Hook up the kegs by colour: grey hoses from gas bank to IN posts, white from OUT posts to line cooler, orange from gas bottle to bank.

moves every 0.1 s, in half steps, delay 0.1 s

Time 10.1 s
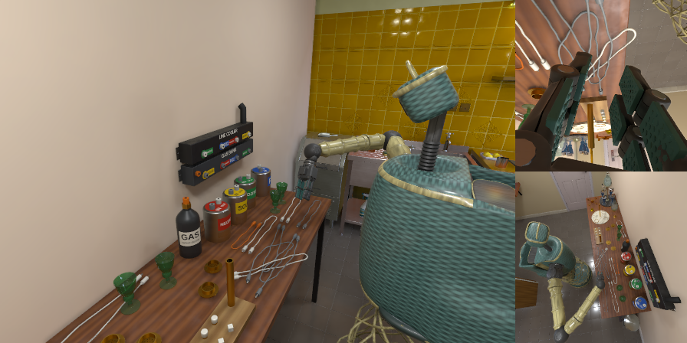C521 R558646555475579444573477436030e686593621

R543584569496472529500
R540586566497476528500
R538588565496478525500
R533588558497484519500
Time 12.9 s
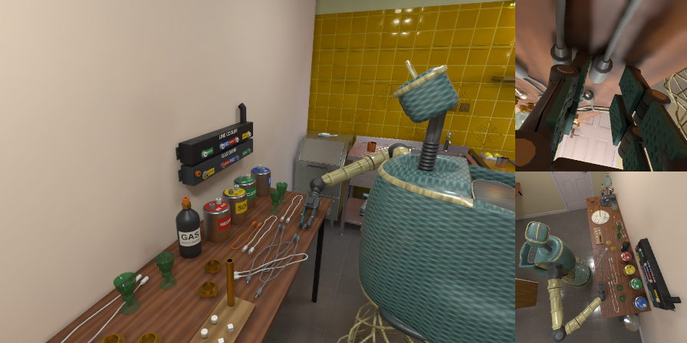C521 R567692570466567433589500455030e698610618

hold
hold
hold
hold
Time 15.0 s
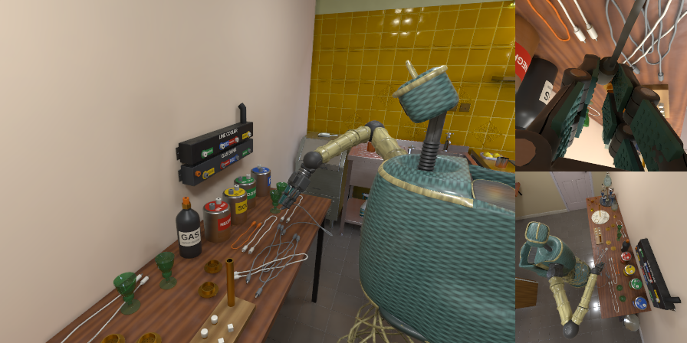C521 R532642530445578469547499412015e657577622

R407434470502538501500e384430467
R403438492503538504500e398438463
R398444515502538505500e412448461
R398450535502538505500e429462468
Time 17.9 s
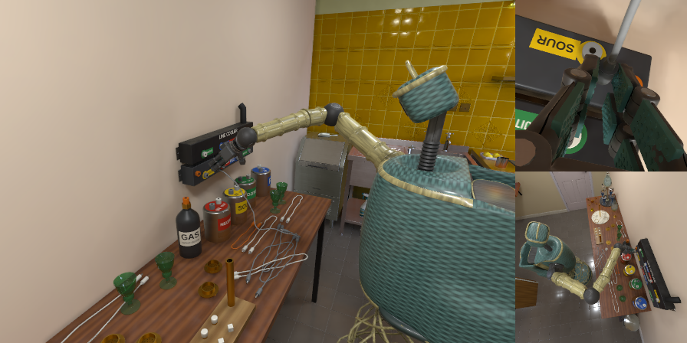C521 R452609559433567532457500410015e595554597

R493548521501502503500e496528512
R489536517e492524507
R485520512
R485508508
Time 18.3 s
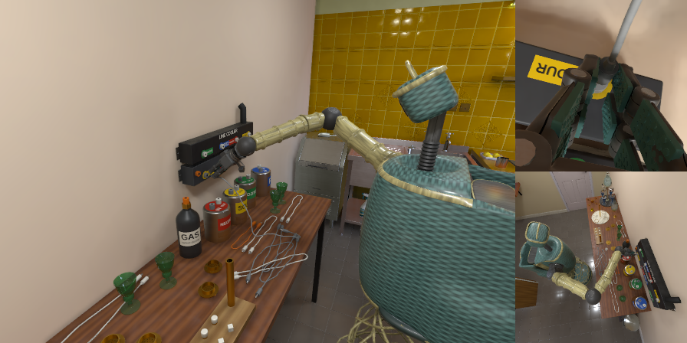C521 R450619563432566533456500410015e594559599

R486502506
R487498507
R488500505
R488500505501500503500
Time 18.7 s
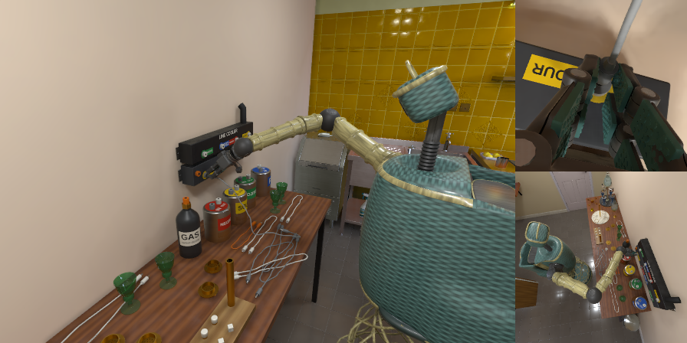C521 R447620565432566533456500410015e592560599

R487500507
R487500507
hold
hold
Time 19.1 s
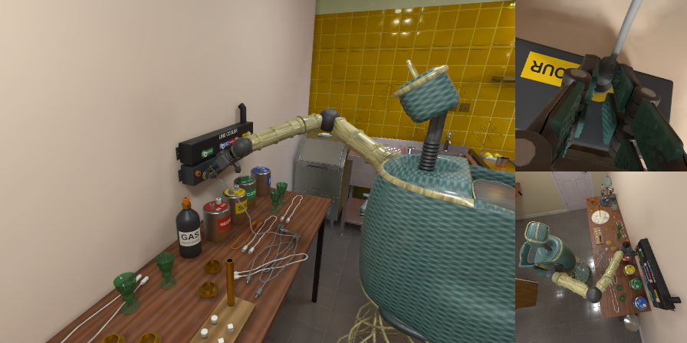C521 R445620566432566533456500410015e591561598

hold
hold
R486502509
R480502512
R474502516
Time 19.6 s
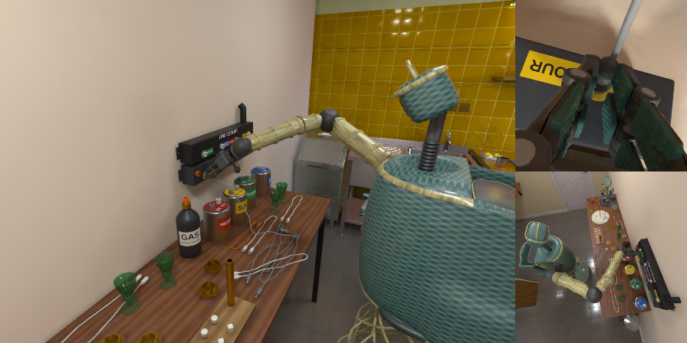C521 R445620566432566533456500410015e590561598

R469504520
R469504520
R476504517503500506500e495514502
R478504516
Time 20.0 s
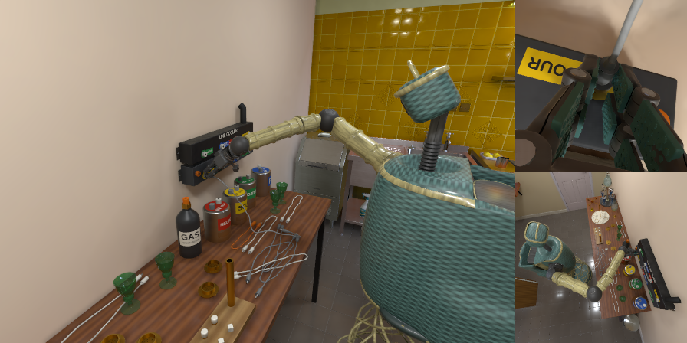C521 R443620566433567532456500410015e589561597

hold
hold
R486504511502502505500
R492502507501500503500
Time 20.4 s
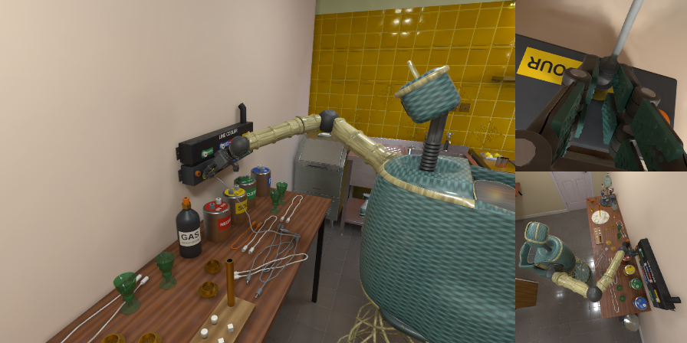C521 R443620567433567532457500410015e589562597

R497502501500500500500
R504500497
hold
R505500498
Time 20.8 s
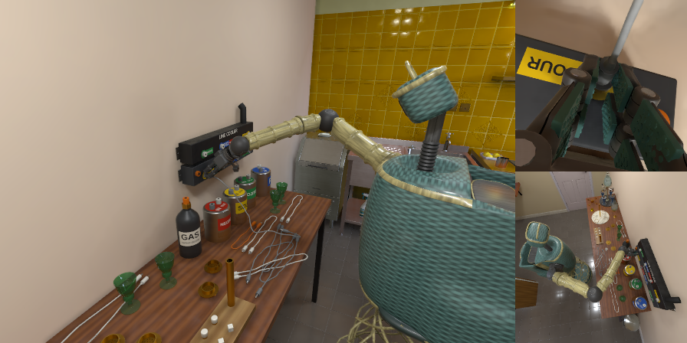C521 R443620567433567532457500410015e590561598

R505500498499500497500
hold
hold
R505500498499502497514
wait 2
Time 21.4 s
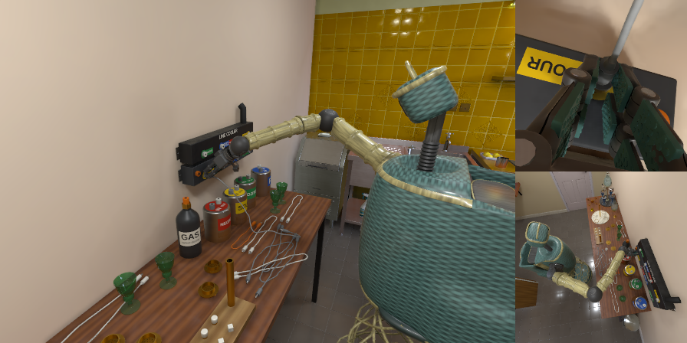C521 R443620567433567532457499410016e590561598

R499498497500500500500
hold
hold
hold
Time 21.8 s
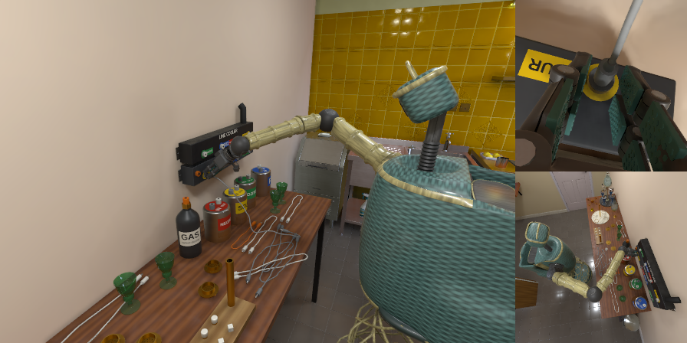C521 R444620566434568532456500410030e590561597

hold
hold
R515484492
R530468482498502499500e520484506
R534460461488510498500e510482498
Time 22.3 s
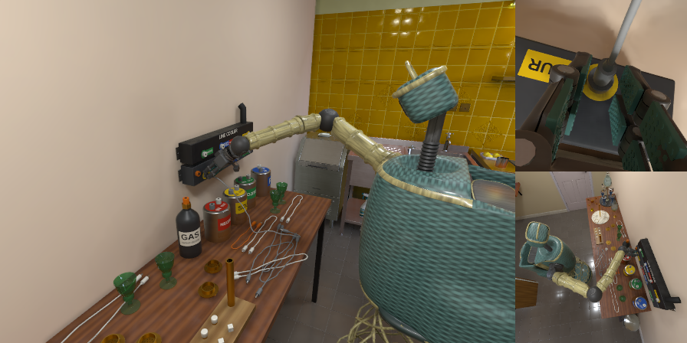C521 R445619566434568532456500410030e591560598

R525464443474522493500e492480485
R511472436461536489500e471484474
R502480431453546487500e457490466
R498486434451552486500e448494462
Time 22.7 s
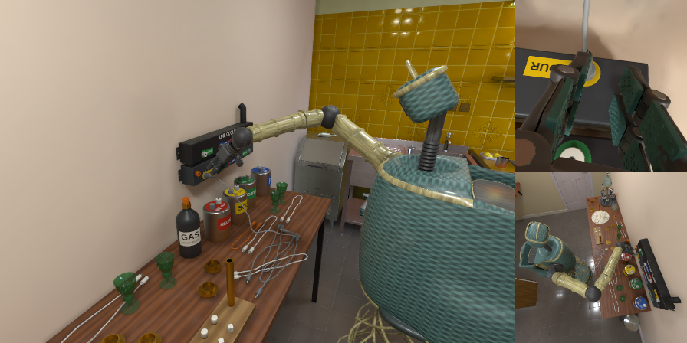C521 R451611556441576529443486419030e590556595

R496488435454556485500e443496457
R493488431457558482500e440496451
R493490431463560481500e440496446
R492490433465562480500e439498444
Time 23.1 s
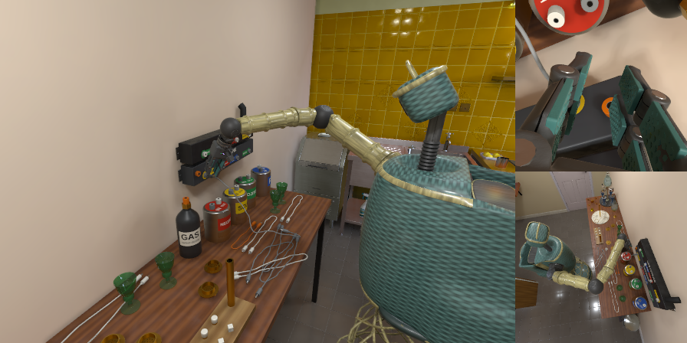C521 R450609541462590520414473457030e578555586

R491492435469562477500e440502442
R490492436472562476500e440500437
R490494436476560476500e445500438
R493492440484554478500e450502440
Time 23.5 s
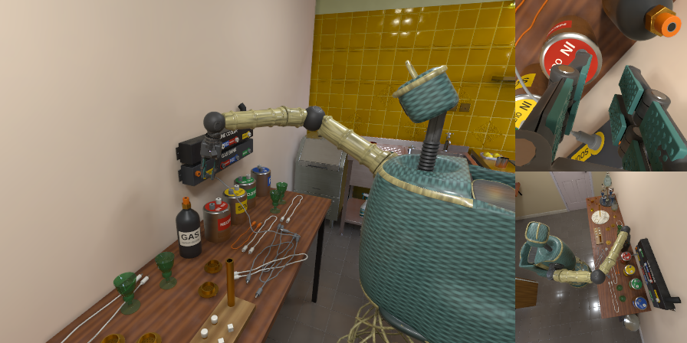C521 R448607527485598510401485507030e566554573

R493492444490542481500e458504447
R493492449493528487500e467502456
R493494458497514494500
R498496474
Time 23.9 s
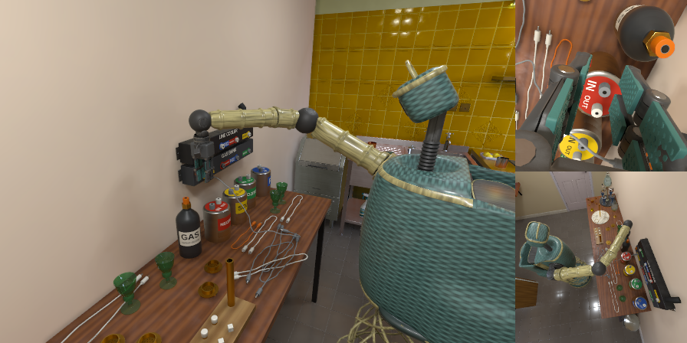C521 R447605515501600502408500539030e556555561

R500498491
hold
hold
hold
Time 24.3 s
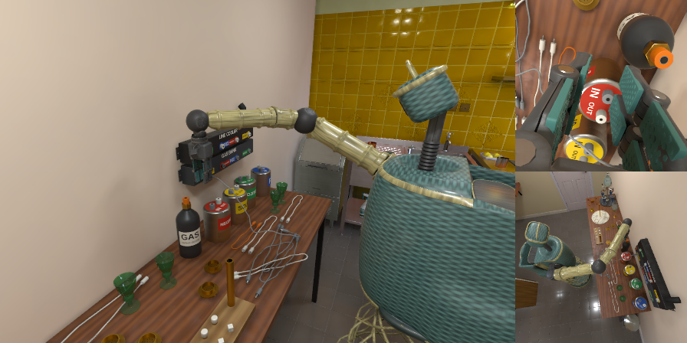C521 R446605512502600502409501541030e555554559

Re508474488
Re514448473
Re516438465
Re516440461
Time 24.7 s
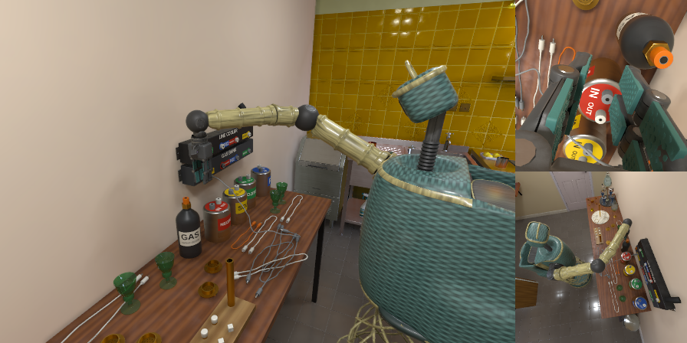C521 R446605512502600502409501541030e556549556

Re514442455
Re513444453
Re511448452
Re510450446
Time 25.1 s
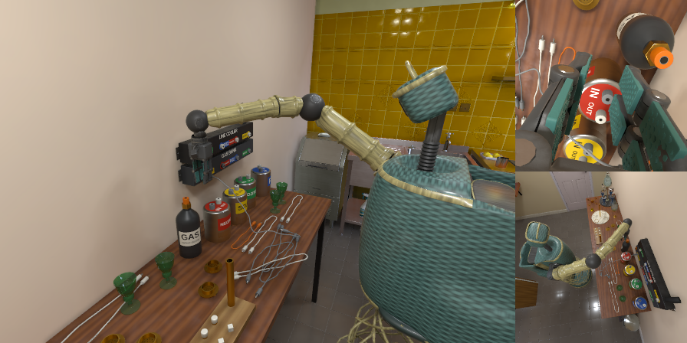C521 R446605512502600502409501541030e559537547

Re509456444
Re508460441
Re506464440
R500496500e505466437
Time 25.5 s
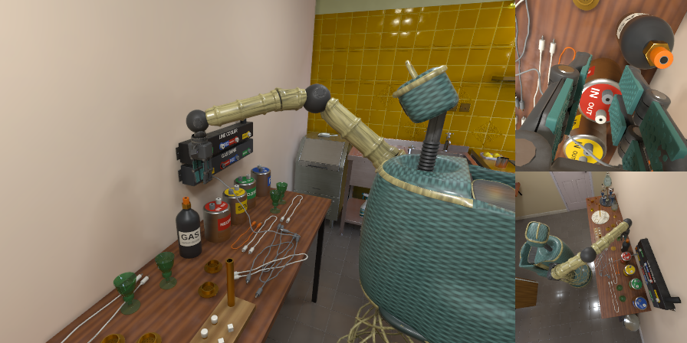C521 R446605512503600502409502541030e561527535

Re504474448
hold
hold
hold
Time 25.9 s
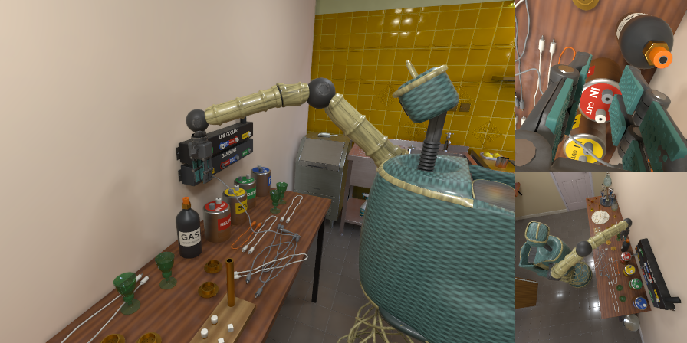C521 R446604511502600502409501541030e562522525

hold
hold
R515500492
R534500486
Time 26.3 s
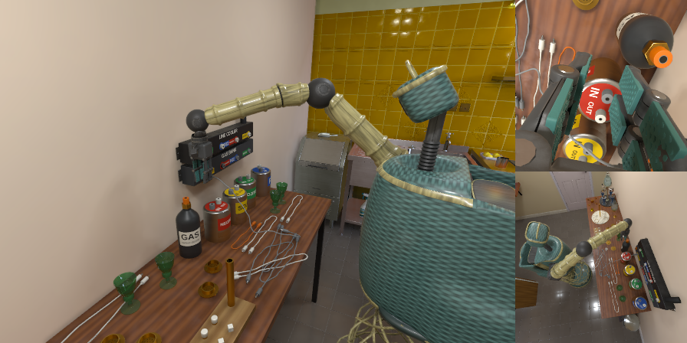C521 R446605512502600502409501541030e562522525

R550498481
R557496478
R548498482
R534500486500500500500e527480505
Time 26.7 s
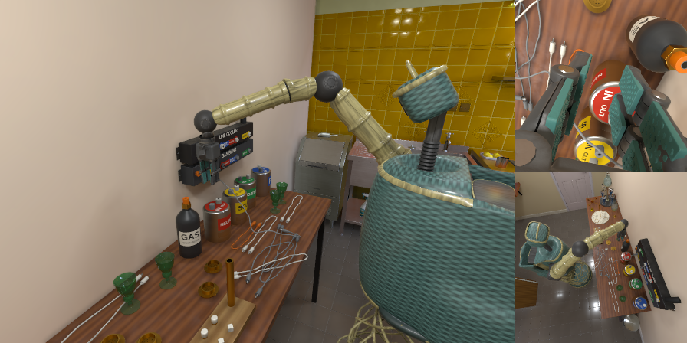C521 R456605508502600502409501541030e569515525

R517500493
hold
hold
hold
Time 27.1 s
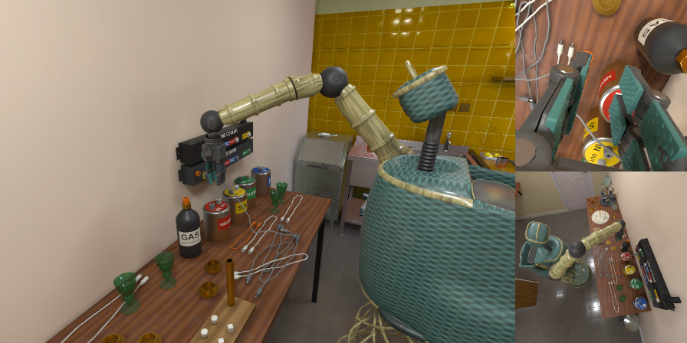C521 R461605506502600502409501541030e573512525

B499500500
B490500506
B476500517
B462499527
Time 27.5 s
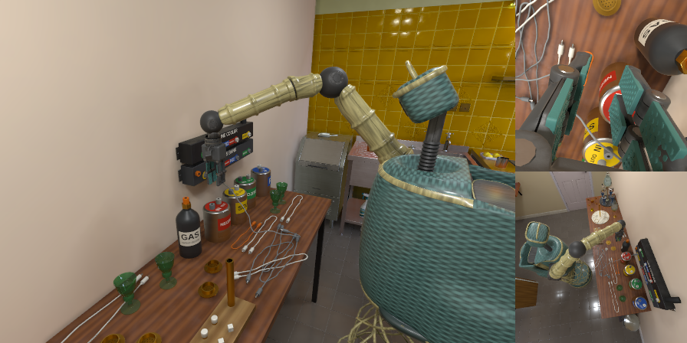C521 R461605505502600502409501541030e574512524

R506492488 B454499533
B454499531
B464499525
B478500515
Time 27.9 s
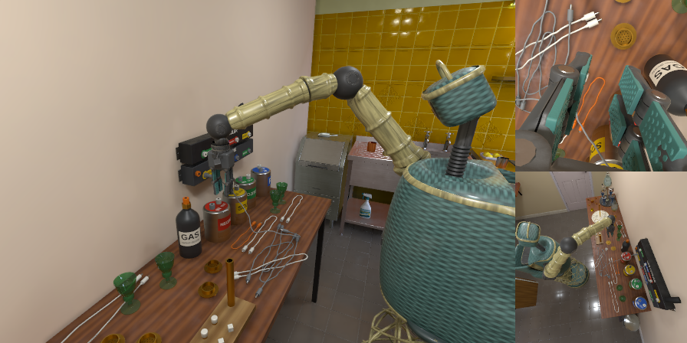C521 R472604478502600503405501532030e582512509

R495506509
hold
hold
hold
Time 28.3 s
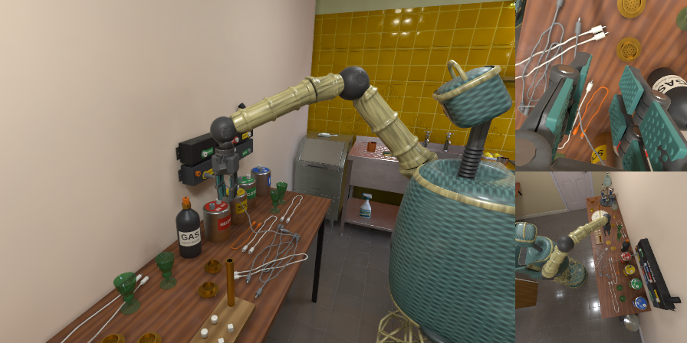C521 R475605472502600503405501530030e585512504

hold
hold
hold
R500500500
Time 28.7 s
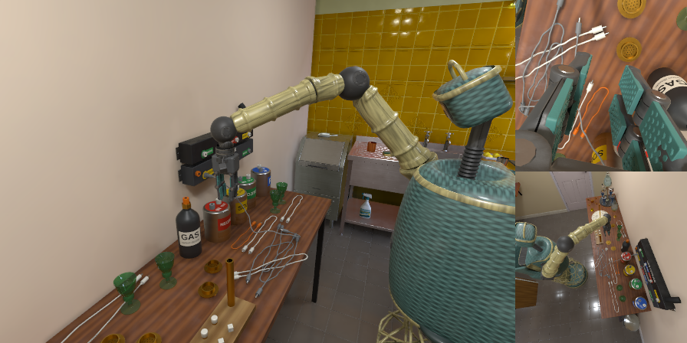C521 R476605472502600502405501530030e585512504

hold
hold
R513508518
R528516537
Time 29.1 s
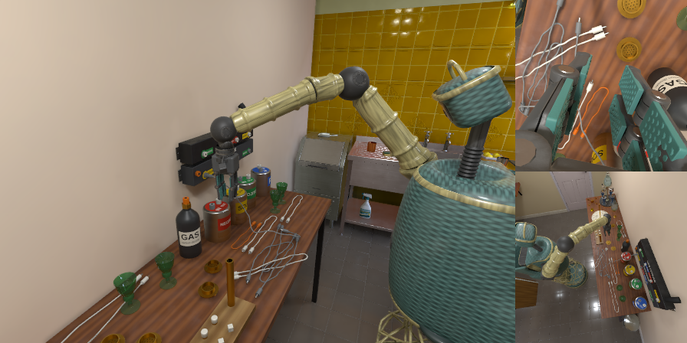C521 R476605472502600502405501530030e585512504

R546522560501494503500e536482548
R559528573500486504500e550478564
R565532583502476510500e562476577
R567534589503466515500e571478584
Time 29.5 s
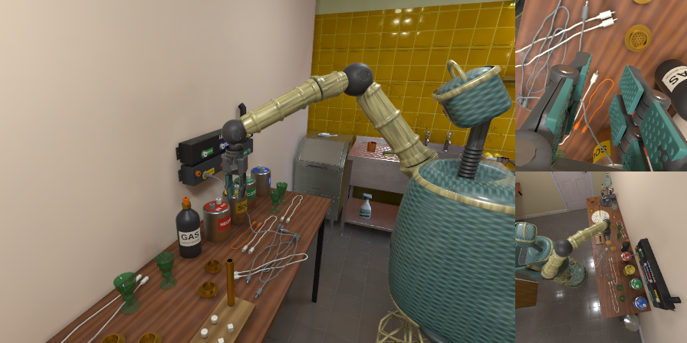C521 R484610484500600503403499525030e592508514

R569536590505458516500e577482590
R570536590507452517500e580488589
R569534590510452519500e582492585
R569536590512452520500e584498582
